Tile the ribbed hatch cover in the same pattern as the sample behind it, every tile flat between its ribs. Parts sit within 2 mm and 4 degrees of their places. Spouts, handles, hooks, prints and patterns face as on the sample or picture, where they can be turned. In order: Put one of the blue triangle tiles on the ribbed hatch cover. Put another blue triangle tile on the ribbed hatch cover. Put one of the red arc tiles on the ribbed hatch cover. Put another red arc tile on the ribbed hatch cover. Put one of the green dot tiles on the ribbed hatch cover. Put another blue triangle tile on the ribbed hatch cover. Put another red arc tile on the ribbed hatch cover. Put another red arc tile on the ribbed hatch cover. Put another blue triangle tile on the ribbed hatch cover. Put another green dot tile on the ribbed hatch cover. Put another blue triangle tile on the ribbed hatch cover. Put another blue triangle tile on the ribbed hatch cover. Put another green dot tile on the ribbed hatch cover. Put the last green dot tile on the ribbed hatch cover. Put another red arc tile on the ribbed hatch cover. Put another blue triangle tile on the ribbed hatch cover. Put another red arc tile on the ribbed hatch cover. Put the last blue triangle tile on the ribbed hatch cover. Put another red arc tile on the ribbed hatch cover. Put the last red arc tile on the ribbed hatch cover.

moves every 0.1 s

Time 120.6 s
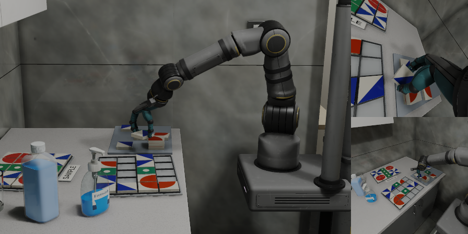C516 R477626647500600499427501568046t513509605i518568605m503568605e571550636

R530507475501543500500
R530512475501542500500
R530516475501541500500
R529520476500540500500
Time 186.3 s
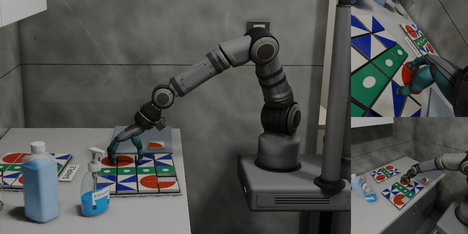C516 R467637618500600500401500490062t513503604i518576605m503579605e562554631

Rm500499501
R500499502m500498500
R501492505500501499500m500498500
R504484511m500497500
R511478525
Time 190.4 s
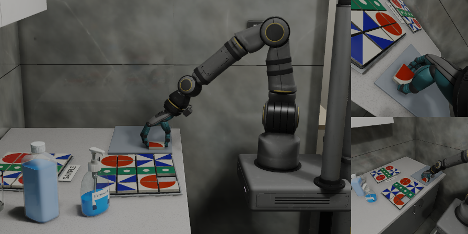C516 R487639661500600500400500497047t513510604i518569605m503569605e576547657

R501482489
R502479476
R505479461500499500500
R507483445
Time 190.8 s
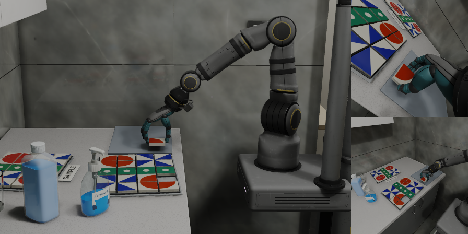C516 R488633654500600500400500496047t513510605i518569605m503569605e581547659

R509488434500498500500
R510493427500498500500
R510497424500497500500
R511499423
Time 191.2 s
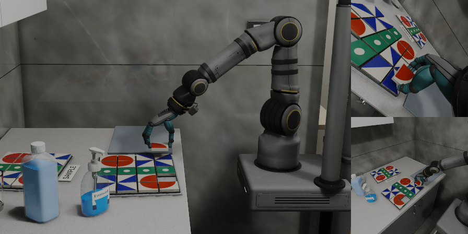C516 R491631633500600501400500494047t513510605i518569605m503569605e583547656

R511501422499498500500
R511503422499498500500
R511505423499498500500
R511508426499498500500
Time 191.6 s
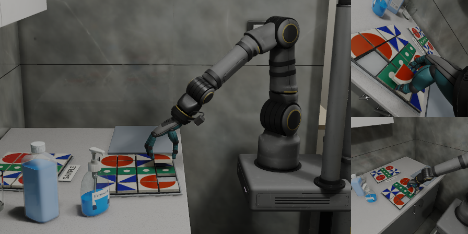C516 R494632610500600501400500492047t513510605i518569605m503569605e580547650

R510510433499498500500
R507510449
R505509466
R503506482499499500500
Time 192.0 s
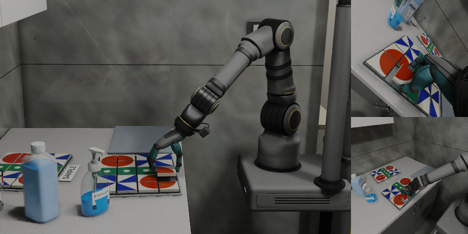C516 R496635595500600501400501491047t513510605i518569605m503569605e574548643

R501503492
hold
hold
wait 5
R499499502
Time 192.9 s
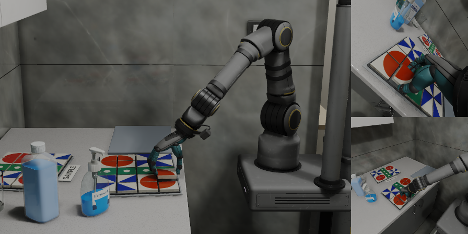C516 R497635593500600500400500490047t513510605i518569605m503569605e573548642

hold
hold
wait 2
R501502501500499500500
R501505501
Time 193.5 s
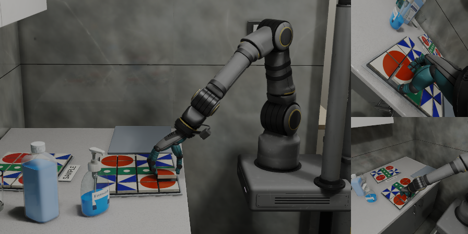C516 R497635593500600500400500490047t513510605i518569605m503569605e573548642

R501506501
R501506501
hold
hold
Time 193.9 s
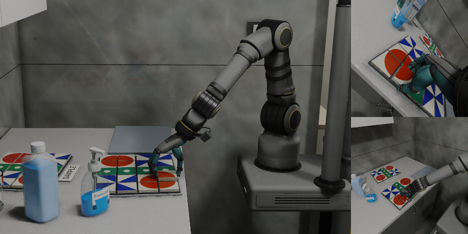C516 R497637593500600500401500489047t513510605i518569605m503569605e573548642

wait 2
Rt500506500i500496500m500498500
Rt500499500i500499500m500499500
Ri500501500m500501500
Rt500499500i500502500m500502500
Rt500499500i500503500m500503500
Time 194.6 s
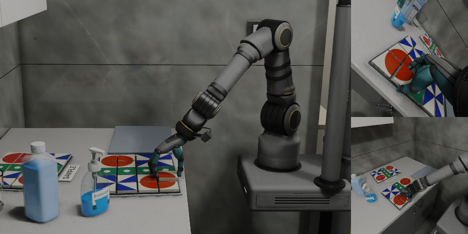C516 R497637593500600500401500489050t513507605i518570605m503570605e573548642

Rt500498500i500504500m500504500
Rt500496500i500506500m500507500
Ri500506500m500507500
Ri500503500m500508500
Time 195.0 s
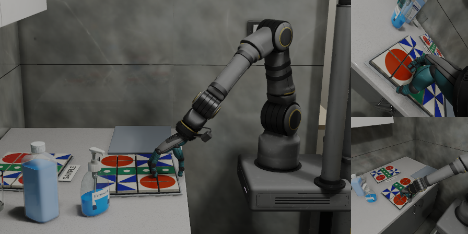C516 R497637593500600500401500489057t513504605i518576605m503573605e573548642

Ri499500500m500507500
hold
Ri500499500
hold
Rm500500501
hold
Rm500499501
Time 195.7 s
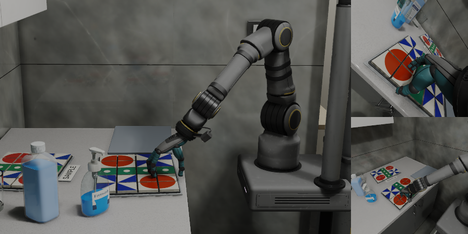C516 R497637593500600500401500489061t513503605i518576605m503579605e573548642

R499501500
R499490501500500500500m501498500
R499470503
R498451507m500498500
R498439513
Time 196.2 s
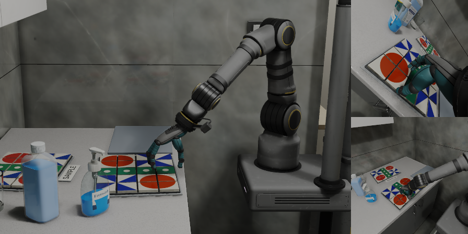C516 R497629594500600500401500489060t513503605i518576605m504576605e576547644

R497438518
R497441522
R496445525
R496450528
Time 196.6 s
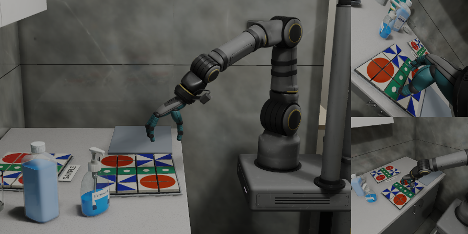C516 R496611600500600500401500489060t513503605i518576605m504576606e582546651

R495455530
R495459531e511501517
R495464530
R495469529
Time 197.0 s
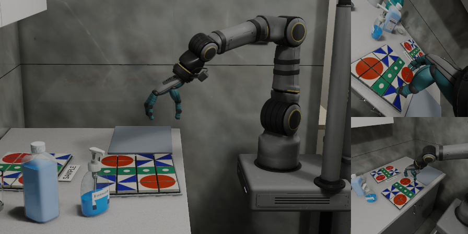C516 R495599609500600500401500489060t513503605i518576605m504576606e586547656

R496474527
R496479525
R496484520
R497489516
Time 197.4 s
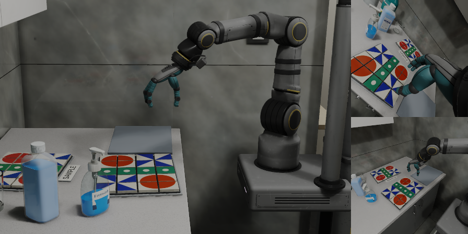C516 R494593615500600500401500489060t513503605i518576605m504576606e588547659

R498493510
R498496506
R499498503
hold
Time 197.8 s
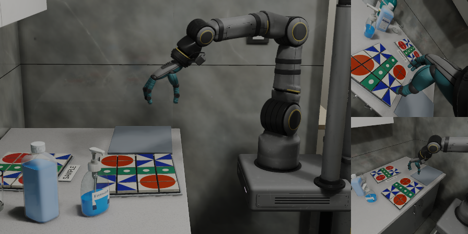C516 R493591618500600500401500489060t513503605i518576605m504576606e589547659

hold
hold
hold
hold
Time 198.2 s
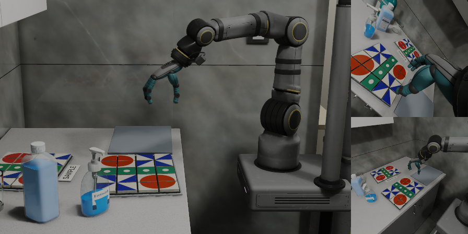C516 R493591618500600500401500489060t513503605i518576605m504576606e589547659

hold
hold
hold
hold
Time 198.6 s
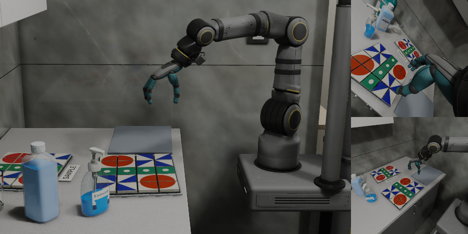C516 R493591618500600500401500489060t513503605i518576605m504576606e589547659

done
